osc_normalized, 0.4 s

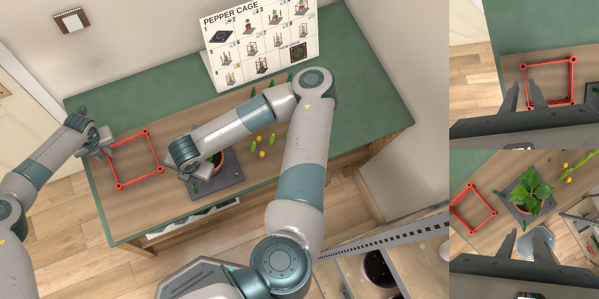R 422 -223 200, 1 0 -100, -82 -58 -1, 41. L 677 -21 81, 0 0 -100, -15 -99 0, 30. Base. Camera 114 -140 1428, 26 -16 -95, -54 -84 0

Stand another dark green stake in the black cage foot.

[0.172, -0.341, 0.416, 0.000, 0.000, 0.000, 0.36, 0.000, 0.000, 0.000, 0.000, 0.000, 0.000, 0.53, 0.000, 0.000, 0.000]
